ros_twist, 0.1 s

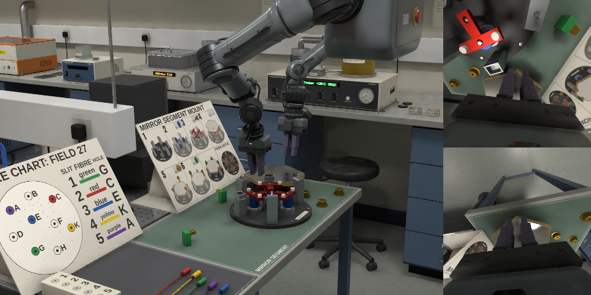R 382 -326 91, 0 17 -98, -100 1 0, 18. L 386 -83 91, 0 -17 -98, 100 -1 0, 18. Base. Camera -481 1535 695, 51 -82 -27, -85 -52 -2

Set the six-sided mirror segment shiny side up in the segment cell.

right_twist: {linear: {x: -0.001, y: -0.001, z: -0.094}, angular: {x: 0.00, y: 0.00, z: 0.00}}
right_gripper: {position: 0.018}
left_twist: {linear: {x: 0.005, y: 0.000, z: -0.093}, angular: {x: 0.00, y: 0.00, z: 0.04}}
left_gripper: {position: 0.018}
cmd_vel: {linear: {x: 0.000, y: 0.000}, angular: {z: 0.00}}
